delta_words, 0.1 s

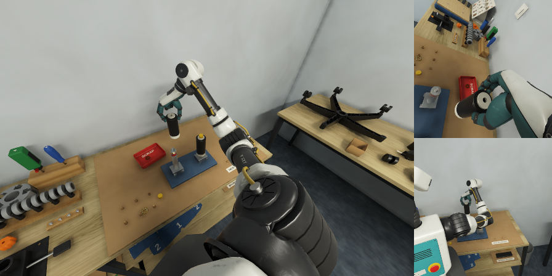R -147 399 537, 0 100 1, -99 0 -16, 42, tips 15 17 124, 24 74 126, 5 74 126, -10 43 56, -22 42 51. Base. Head -51 42. Camera 701, 2 70 72, 100 -3 0

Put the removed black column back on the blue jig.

R right 3 up 33 near 44 ccw 1 close 14t502524495i499488498m500488497r500500500l500500500 B500500500
